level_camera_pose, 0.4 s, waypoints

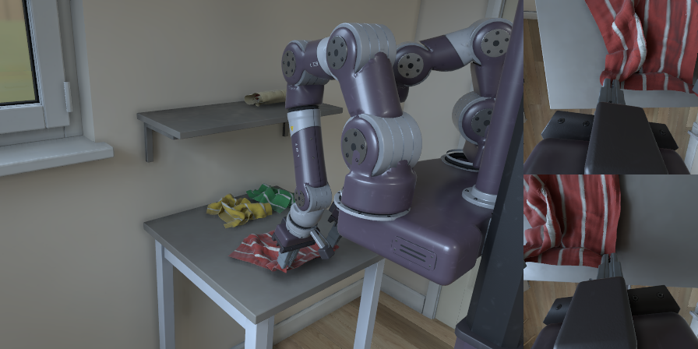R 216 572 1047, -28 93 23, 63 0 78, 2. L 82 570 930, -19 92 33, 86 0 51, 4. Base. Camera 1407, 2 35 94, 100 -5 0
R554643512472593523563500578002 L521642483481592533586500551004 B500500500

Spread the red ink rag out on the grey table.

R558649507472594520558500581005 L525649478483594530586499551006 B499500500
